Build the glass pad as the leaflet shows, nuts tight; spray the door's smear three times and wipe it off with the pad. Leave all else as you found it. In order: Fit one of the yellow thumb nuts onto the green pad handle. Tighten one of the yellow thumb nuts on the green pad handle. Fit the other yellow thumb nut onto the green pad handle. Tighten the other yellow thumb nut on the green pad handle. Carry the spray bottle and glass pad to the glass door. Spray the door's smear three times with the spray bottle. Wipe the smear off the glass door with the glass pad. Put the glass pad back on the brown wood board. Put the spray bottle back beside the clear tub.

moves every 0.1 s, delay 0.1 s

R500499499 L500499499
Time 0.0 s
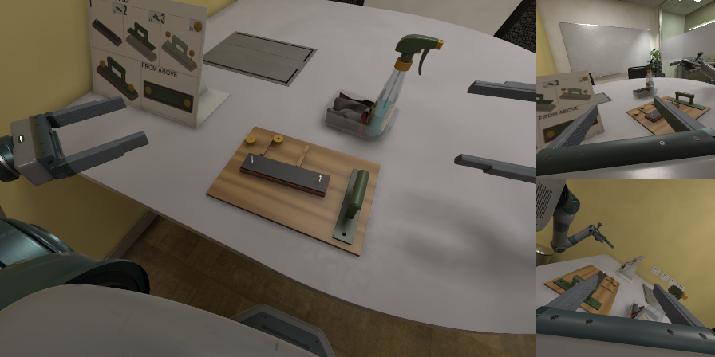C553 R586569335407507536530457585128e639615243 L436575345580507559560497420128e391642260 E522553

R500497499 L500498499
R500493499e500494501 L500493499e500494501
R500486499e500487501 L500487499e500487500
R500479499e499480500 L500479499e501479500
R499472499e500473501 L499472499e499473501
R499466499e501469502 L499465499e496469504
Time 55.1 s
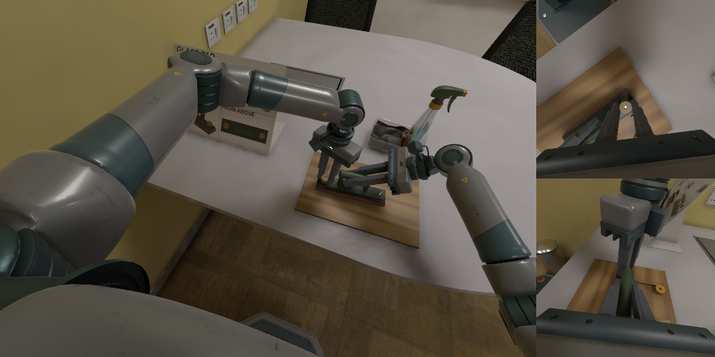C553 R559650364423558524530500595024e620623263 L546656368500600499431500573026e464568363 E522553

L499498499500502500500
hold
hold
L499499499500513500500
L499499499500523500500
L499499499500523500500
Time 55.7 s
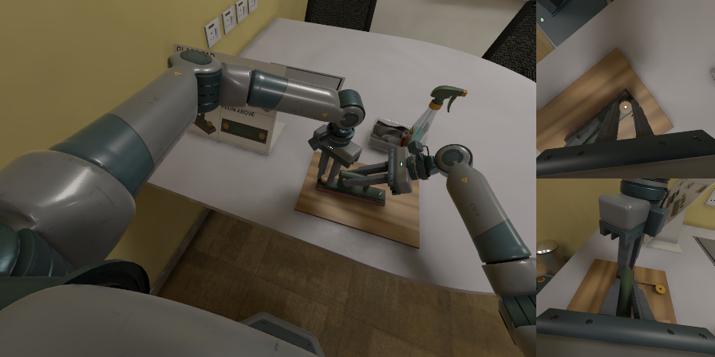C553 R559650364422558524530500595024e620623263 L546656368500600499435500576026e464568363 E522553

L499499499500515500500
hold
hold
L499498499500501500500
hold
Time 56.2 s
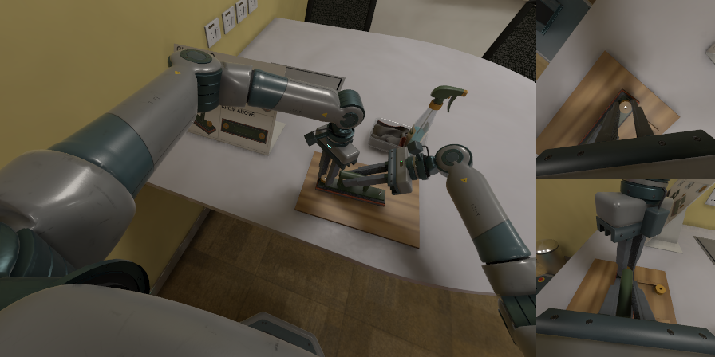C553 R559650364423558524530500595024e620623263 L546656368500600500451500587026e464567363 E522553

L499498499500503500500
L499498499500513500500
L499499499500523500500
L499499499500522500500
L499499499500515500500
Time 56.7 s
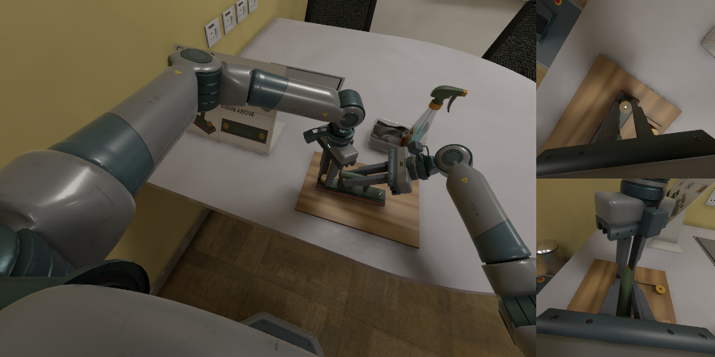C553 R559650364422558524530500595024e620623263 L546656368500600500464500593026e464567363 E522553

hold
hold
hold
hold
L500498499500488500510e502497500
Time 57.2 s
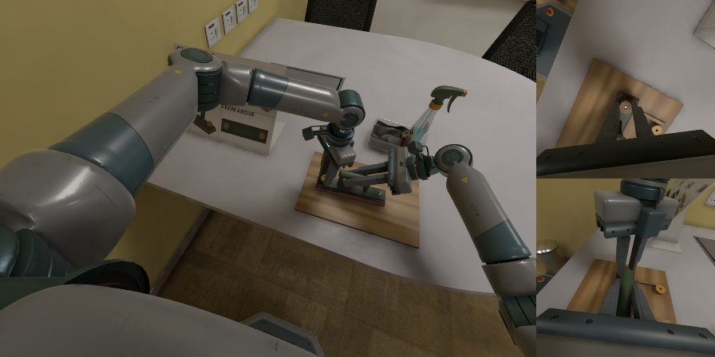C553 R559650364423558524530500595024e620623263 L546656368499600500473500596026e464567363 E522553

L500498499500473500507
L500499499500454500500
L499499500500439500500
L499499500500430500500
L499499500500425500500
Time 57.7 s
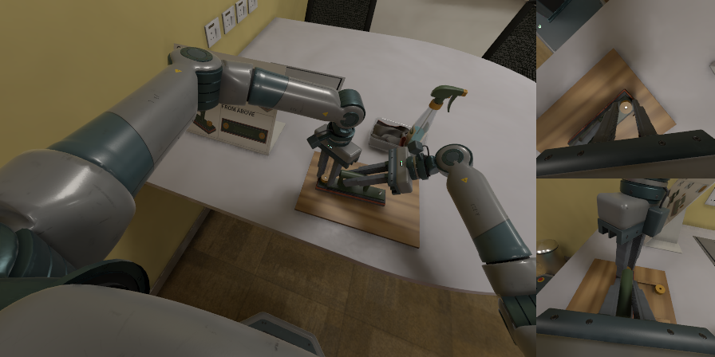C553 R559650364423558525530500595024e620622263 L546655368500600499432500573032e464566363 E522553

L500499499500423500500
L499499499500423501500
L499499499500423501500
L499499500500423501500
L500499500501422500500
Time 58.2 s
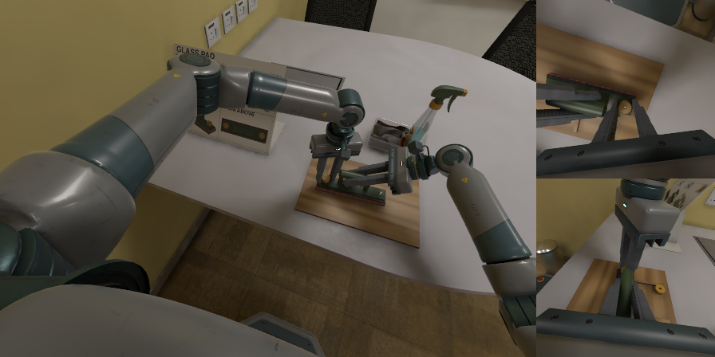C553 R560650364423558525530500595024e620622263 L546655368500600499402500481033e463569362 E522553

L499499499501422501500
L499499499500422501500
L499499499500423500500
L500499499500423500500
L499499499501423500500
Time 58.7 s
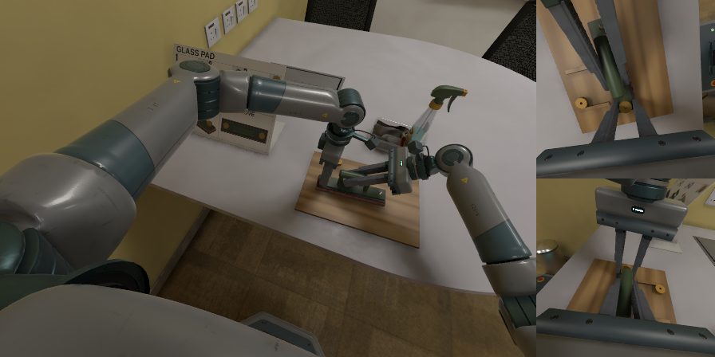C553 R559650364423558525530500595024e620623263 L546655368500600499466499406033e463572362 E522553

L499499499500422501500
L499499499501422501500
L499499500500422501500
L499499499501426500500
L499500499500446500500
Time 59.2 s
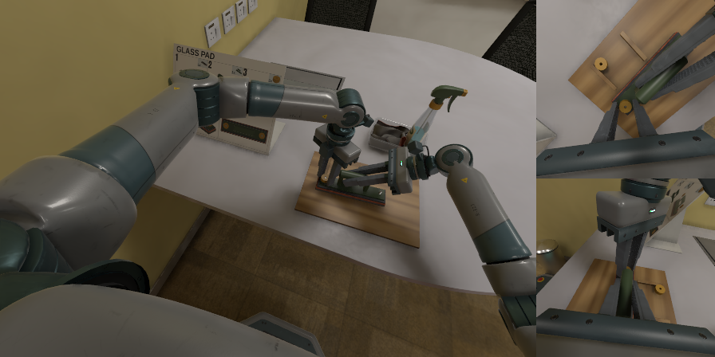C553 R559650364423558525530500595024e620623263 L546655368500600499564500423032e462576361 E522553

L500499500501468500500
hold
hold
hold
hold
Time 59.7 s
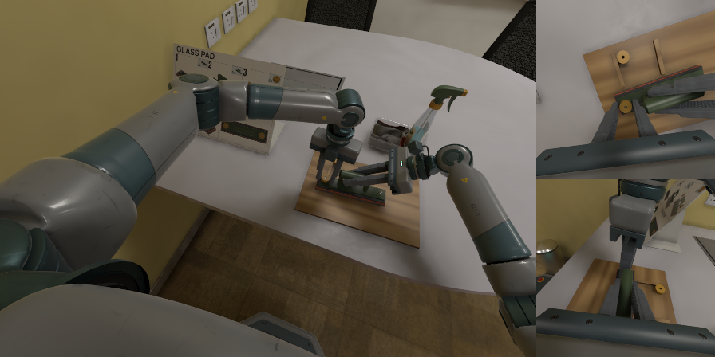C553 R559650364423558525530500595024e620622263 L546655368500600500588500452032e462578361 E522553

L499499499500512500467
L499499499500527500500
L499499499500546500500
L499499499500560499500
L499499499500570499500
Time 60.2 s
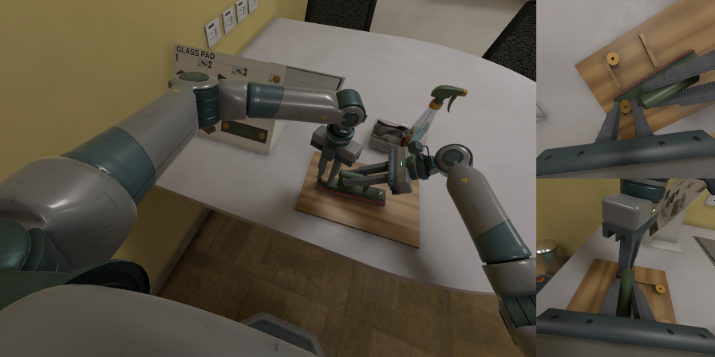C553 R559650364423558525530500595024e620623263 L546655368500600500570500429025e462577361 E522553

L499499499499574499500
L499499499499576499500
L499499499499577500500
L499499499500577500500
L499499499500578499500
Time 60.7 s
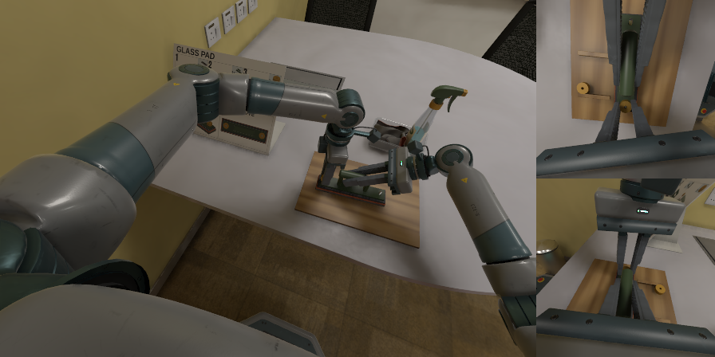C553 R559650364423558525530500595024e620623263 L546655368500600500480500402025e462574362 E522553

L499499499500577499500
L499499499500578500500
R499499500500500500500 L499499499500577500500
L499499499500578500500
L499499499500578500500
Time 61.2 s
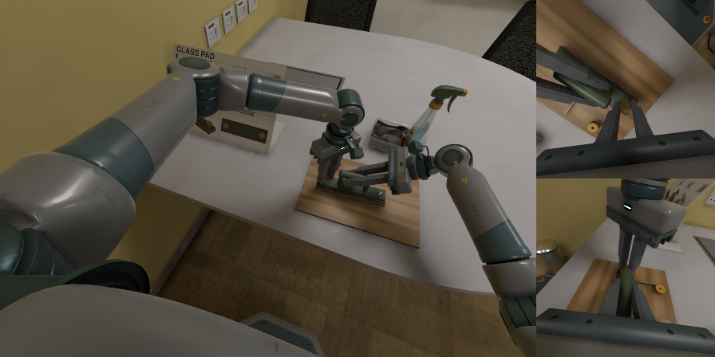C553 R559650364423559525530500595024e620623263 L546655368500600500406500466025e463571362 E522553

L499499498500578500500
L499499498500578500500
L499499498500574500500e505493500
L499499498500555500500
L499499499500533500500
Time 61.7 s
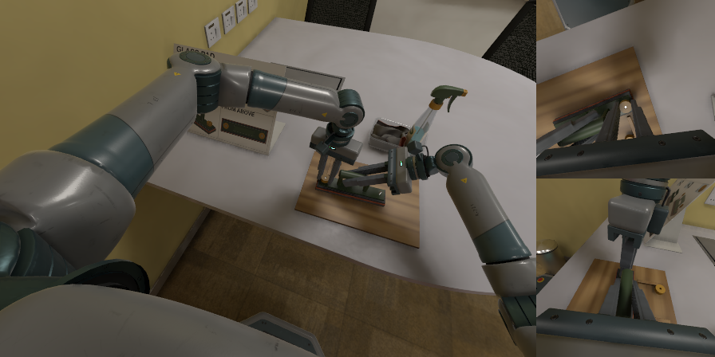C553 R559650364423559525530500595024e620623263 L546656368500600500420500560025e463568363 E522553

hold
hold
hold
R500499499 L499499498500502500500
hold
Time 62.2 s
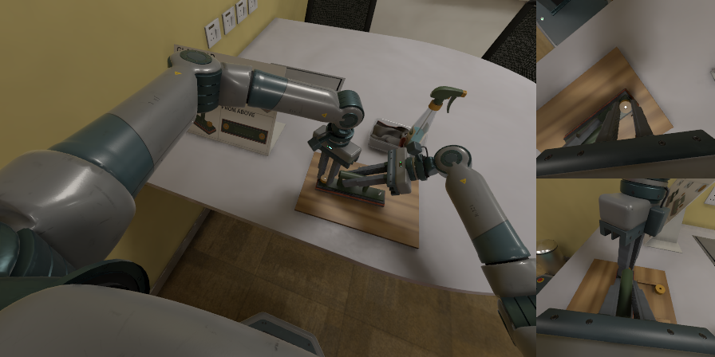C553 R559650364423559525531500595024e620623263 L546656368500600500433500575025e464568363 E522553

hold
R500499499500500500522 L499499498500501500511
hold
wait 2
L500499500500499500500
R499498499 L500496500500496500500
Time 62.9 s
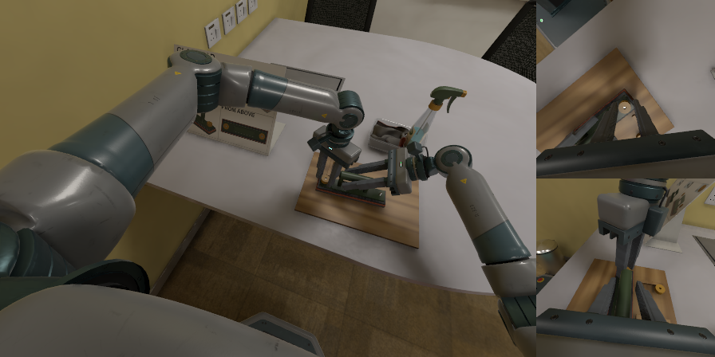C553 R559650364423559525531500595046e620623263 L546656368500600500434500575036e463568363 E522553

R500495499 L499491500500491500500
R503488499 L498481500500481500500
R505480499500499498500 L496472500500470500500
R507474501500498495500 L493464501499458499500
R507471505500497490500e507480520 L490460502497449497500
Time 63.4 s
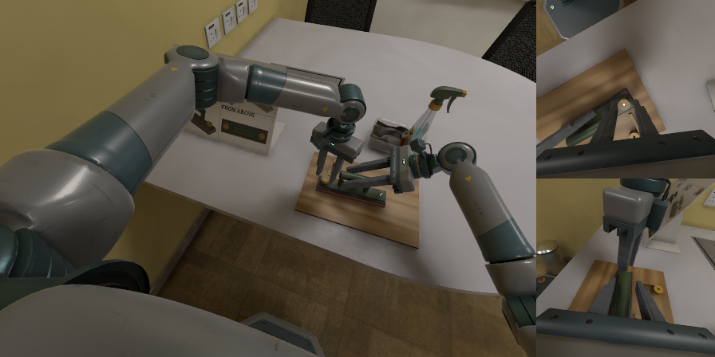C553 R560647364423559525530500595046e621622263 L546651368500600500420500560036e463566363 E522553

R505474513501494483500 L487463503494444494500e468488505
R502480521501492476500 L487469502491444489500e456496504
R499487529500489469500 L487477503487447484500e446504502
R498492533499487465500 L488483502483451480500
R497494536498486463500 L489488502480454478500
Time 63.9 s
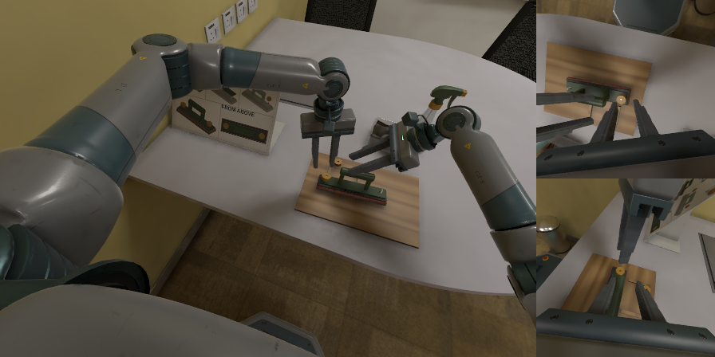C553 R562639370439577518520492598046e622611275 L541638369514599494401514492036e450561365 E522553

R497496536497485462500 L489490502477456477500
R498496535496484462500 L490490502474458477500
R499498534495484464500 L490489503471460477500
R500502529495486469500 L490488503468462478500
R500506524495489475500 L489488503467464479500
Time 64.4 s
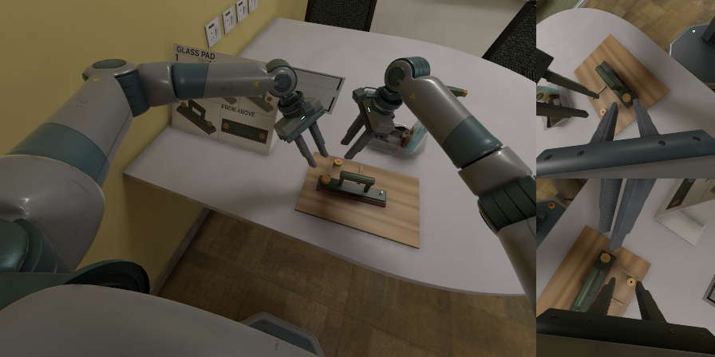C553 R561639384480598505495494600046e608589300 L538635370550585482430527434036e425571361 E522553

R501510515497492482500 L490489503467468482500
R501511509498495489500 L491490503469473484500
R502509503 L494491502475480487500
L496493501482486490500
L498495500489492494500
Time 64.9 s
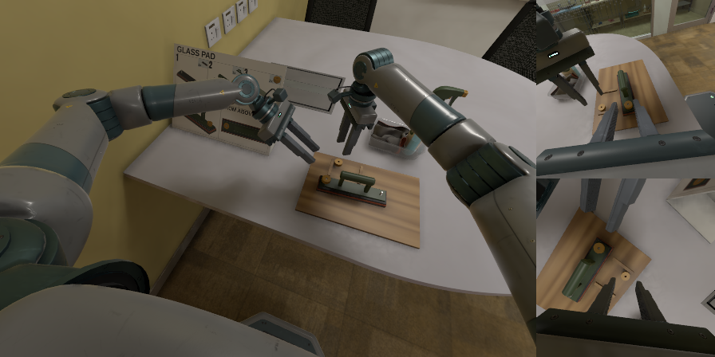C553 R561642390499600500485500599046e594580310 L535631371575562476465505406036e408582352 E522553

hold
hold
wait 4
L501499498
R501498498 L502499497
hold
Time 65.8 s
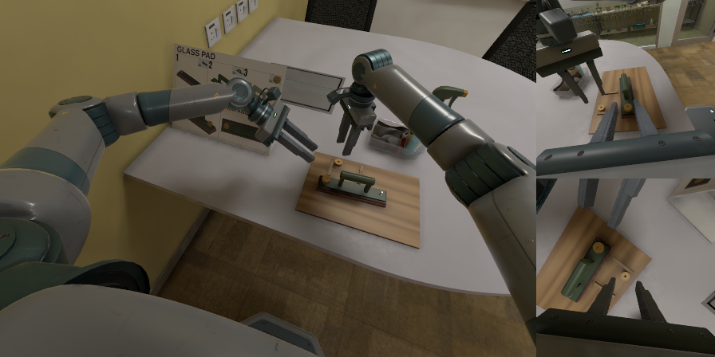C553 R561643390500600500485500599046e594581310 L534630372578557476470500405036e405584350 E522553

hold
R501499498
hold
hold
R501503498
R501509498
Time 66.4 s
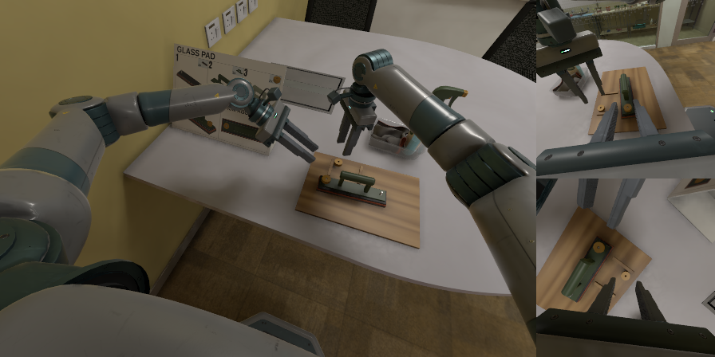C553 R562643390500600500485500599046e594581310 L534630371578557476470500405036e405584351 E522553

R501519498
R500527498
R500534498
R500536498501500499500
R500534498
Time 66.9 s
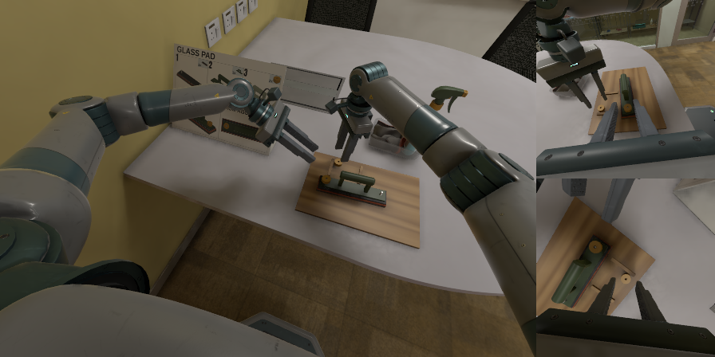C553 R562652389500600500485500599046e593584310 L534630371578557476470500405036e405584351 E522553

R500527499
R500519499
R500513498
hold
hold
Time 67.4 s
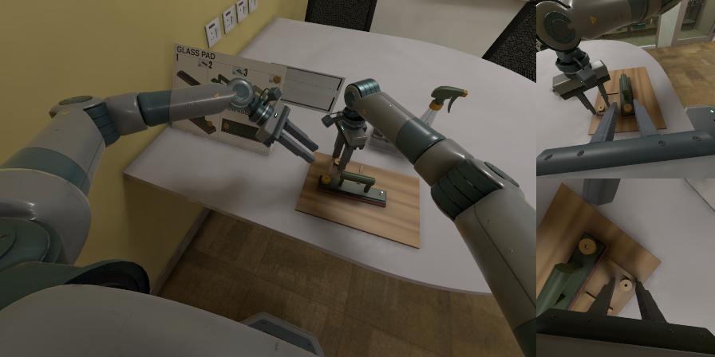C553 R561661389500600500485500599046e591588309 L534630371578557476470500405036e405584350 E522553

hold
R501500499500500500460 L500499499500500500514
R501500499500500500460
R501500498499500500472
hold
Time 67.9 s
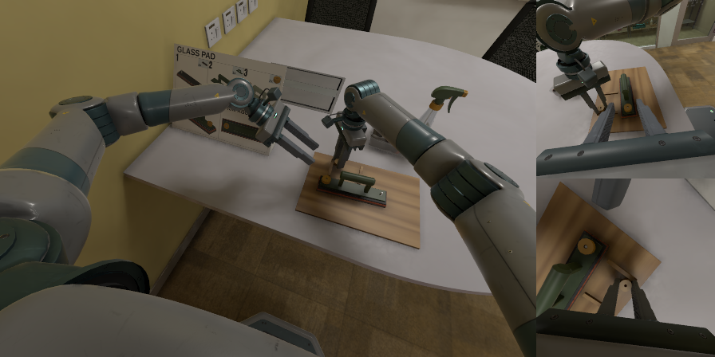C553 R562661390500600501485499599027e591589309 L534630371578557475470500405050e405585351 E522553

hold
R501498498500500500500
R501495498
R501486498e499498501
R501475497
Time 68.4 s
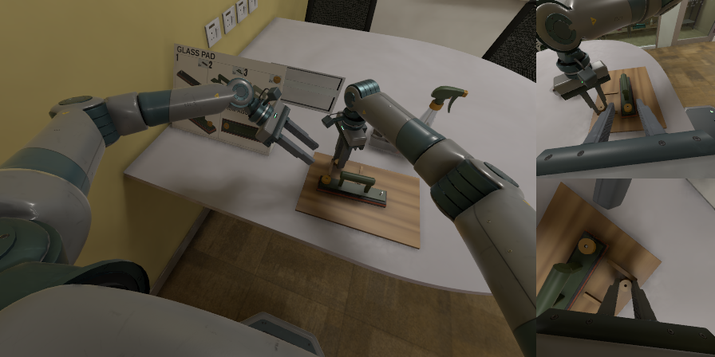C553 R562661389500600500485500599027e591588309 L534630371578557475470500405050e405585350 E522553

R502460496
R504447494500499500500 L501499498
R508440489500494500500 L504500497
R512441483499487500500 L509501496
R517450476499474500500 L520505493
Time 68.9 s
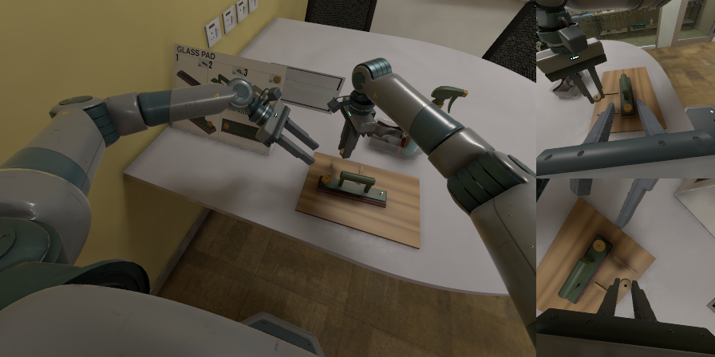C553 R563644388501600501482499598027e596584309 L535630371578557475470500405050e405585350 E522553

R522462469499461500500 L532508489
R527477462499447500500e544494479 L546513484e538508511
R531488457499436500500e547498474 L558517481
R533495453498430500500e549500468 L564522479
R534499452498428500500e548498467 L564526479
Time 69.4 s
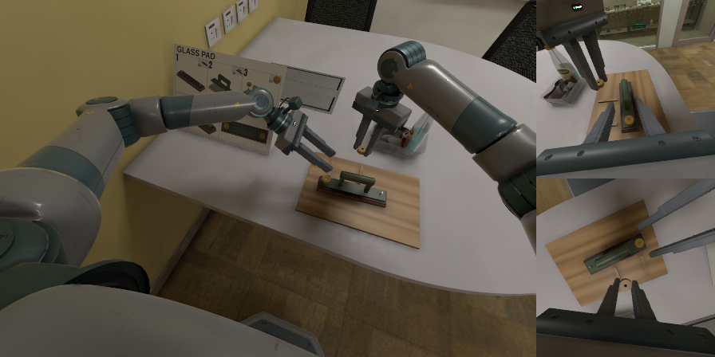C553 R572633376501600501430500572027e611578303 L549635367578557475470500405050e415587354 E522553

R532503453498432500500e545498466 L556527481
R530506456499438500500e540500467 L545526484
R526510462499451500500 L532521488
R521512468499464500500 L521517491
R515513477499479500500 L512510495
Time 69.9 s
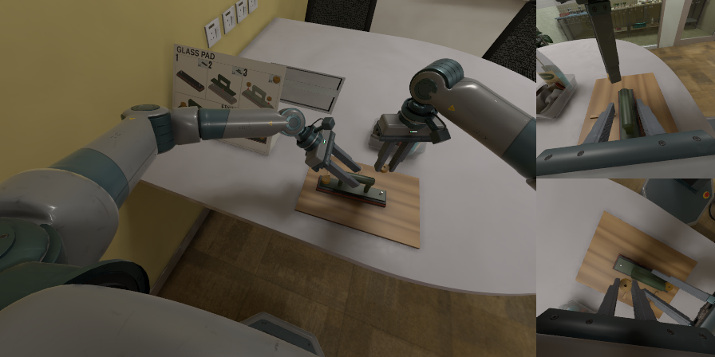C553 R583634360500600501400500497027e629578290 L568645361578557475470500405050e433593356 E522553

R510511484
R505507491
hold
R500501498
hold
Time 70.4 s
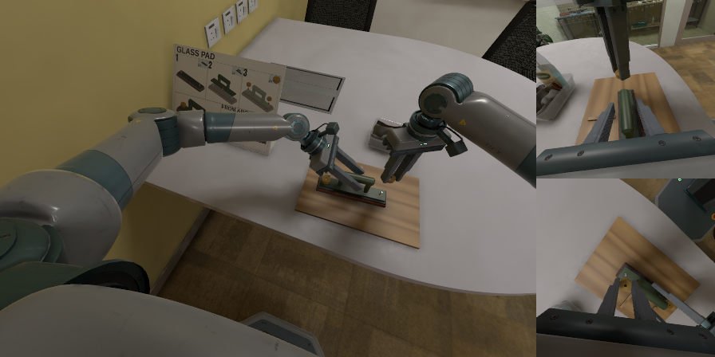C553 R587638355500600500401500484027e634580284 L570647360578557475470500405050e436595355 E522553

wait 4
L499499500
R499499500
hold
hold
L499498499
hold
hold
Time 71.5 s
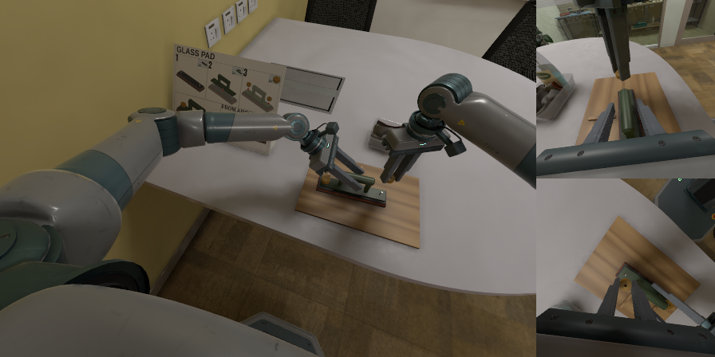C553 R587638355500600500401500484027e633580284 L570647360578557475470500405050e436595355 E522553

hold
R500502499500498500500 L500500499
R500507498500495500500 L502501498
R500515498500491500500 L504502497
R501522497500488500500 L506503496
R501527497500486500500 L507504495
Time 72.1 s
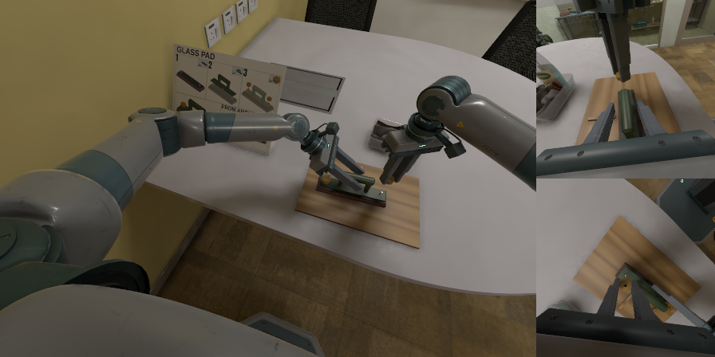C553 R587640355500600500402500480027e633580284 L571647360578557475470500405050e436595355 E522553

R501529497500486500500 L507504495
R501526497501489500500 L506503496
R500521498501492500500 L504502497
R500516498 L502501498
R500513499
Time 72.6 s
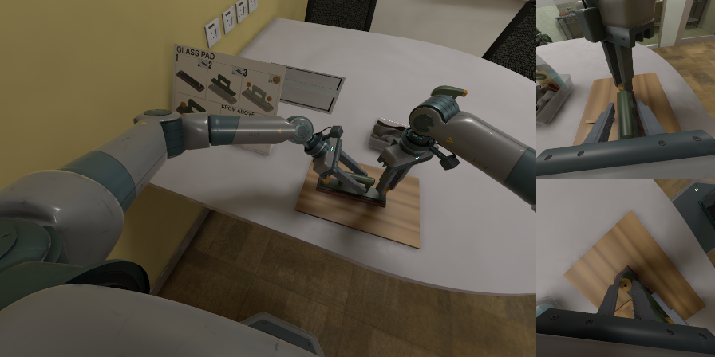C553 R587650354500600500406500465027e633584282 L573649359578557475470500405050e439596355 E522553

R499509499 L500500499
R499506499
hold
hold
hold
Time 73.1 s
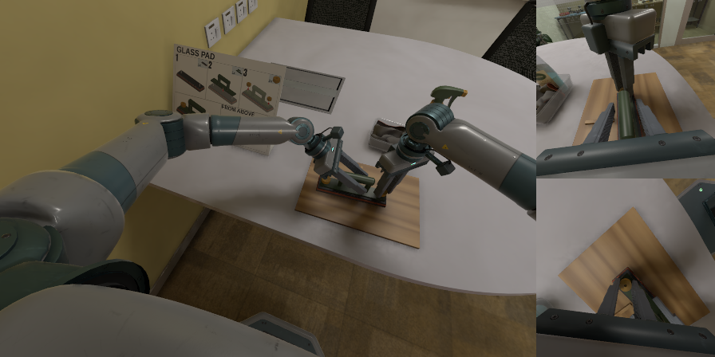C553 R587654354500600500407500463027e633586282 L573649359578557475470500405050e439596355 E522553

R500500499500513500500 L499499499500500500460
R500500499500527500500 L499499499500500500460
R500500499500547500500 L499499499500500500465
R500500499500563500500e493516499
R500500499500573500500
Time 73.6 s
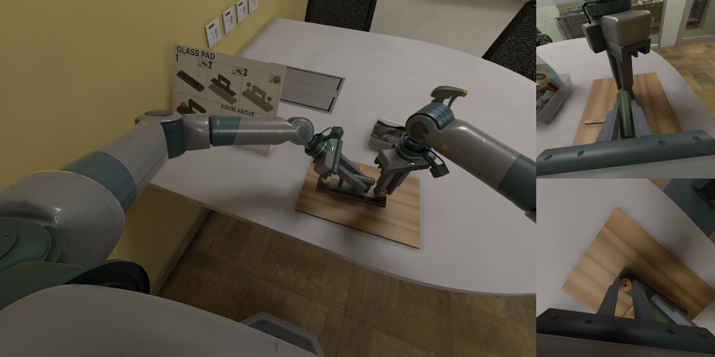C553 R587654354500600500400500492027e633587282 L573649359578557475470500405024e439596355 E522553

R500500499500578500500
R500500499500581500500
R500500499500583500500e489521498
R501500499500584500500
R501500499499585500500
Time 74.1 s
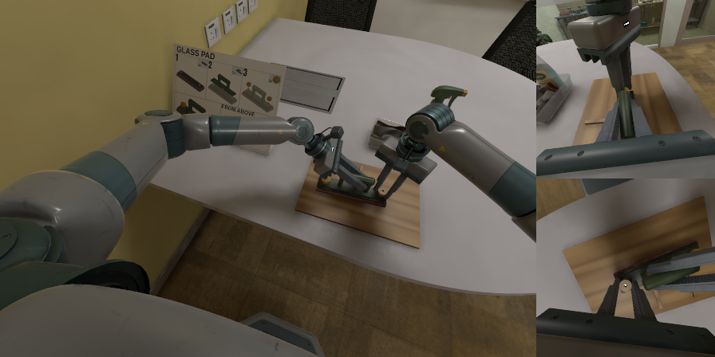C553 R587654354500600500442499582027e630594280 L573649359578557475470500405024e439596355 E522553

R501500499499585500500
R501500499499585500500e484523499
R501500499499585500500 L499499499501500500500
R501500498499585500500
R500500498499585500500e479525499
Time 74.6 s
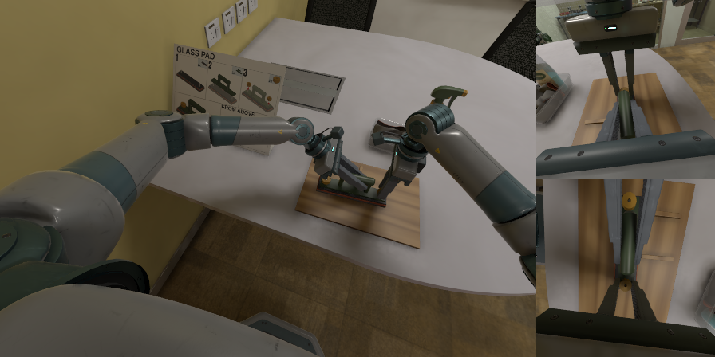C553 R587654354500600500549500587027e625602279 L574649359578557475470499404024e439596355 E522553

R500500498500584500500
R500500498500584500500
R500499499500584500500e474526500
R500499499500584501500
R500499499500583501500e475521501
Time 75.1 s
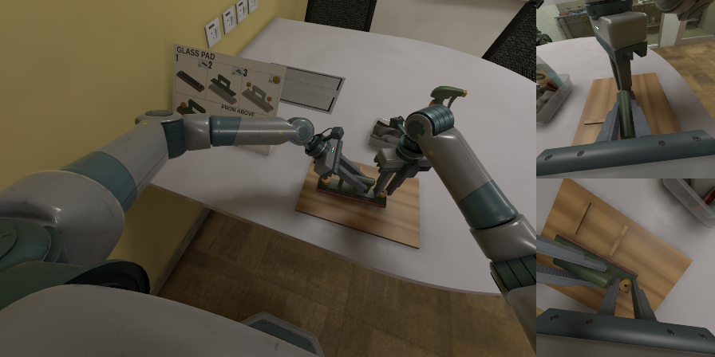C553 R587654354500600500600500494027e618612278 L574649359578557475470500405024e439596355 E522553

R500499499500582501500e484512502
R500499499500581501500e492505502
R500499499500580500500e497501502
R500499499500580500500e498499502
R500499499500580500500e499499502
